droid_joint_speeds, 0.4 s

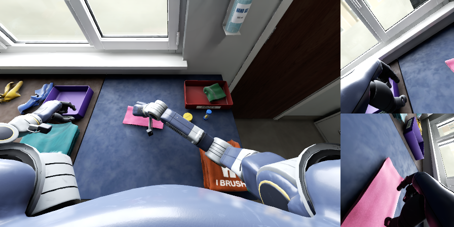R joints -12 27 -45 78 16 -52 -33, 456 161 47, 43 -3 -90, 14 99 3, 44, tips 15 7 124, 16 87 125, 6 44 74, -10 41 66, -22 39 60. L joints -57 -62 86 106 88 -46 -26, 378 457 182, 29 -10 -95, -96 0 -29, 17, tips 15 -24 125, 15 -70 125, 6 -43 74, -10 -40 66, -22 -39 59. Torso joints 593. Base. Head 0 60. Camera 98 2 677, 50 0 -87, 0 -100 0

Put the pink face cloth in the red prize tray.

[0.00, -0.03, -0.01, -0.07, -0.01, 0.10, -0.02, 0.55, 0.000, 0.000, 0.000, 0.000, 0.000, 0.000, 0.000, 0.000, 0.000, 0.000, 0.000, 0.000, 0.000, 0.000, 0.000, 0.00, 0.00, 0.00, 0.00, 0.00, 0.00, 0.00, 0.81, 0.000, 0.000, 0.000, 0.000, 0.000, 0.000, 0.000, 0.000, 0.000, 0.000, 0.000, 0.000, 0.000, 0.000, 0.000, 0.000, 0.000, 0.000, 0.000, 0.00, 0.00]
